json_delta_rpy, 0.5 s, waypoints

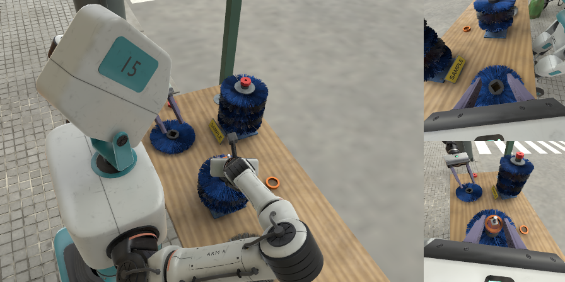R 414 44 222, 30 64 -70, 91 -42 0, 51. L 365 396 75, 18 -68 -71, -97 -26 0, 75. Base. Camera 15 -522 1078, 34 58 -74, 89 -45 6

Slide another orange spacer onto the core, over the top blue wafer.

{"right": {"position": {"x": -0.1, "y": 0.4, "z": -53.3}, "rotation": {"roll": 0.0, "pitch": 0.1, "yaw": 0.0}, "grip": 0.56}, "left": {"position": {"x": 0.0, "y": 0.1, "z": 0.1}}}
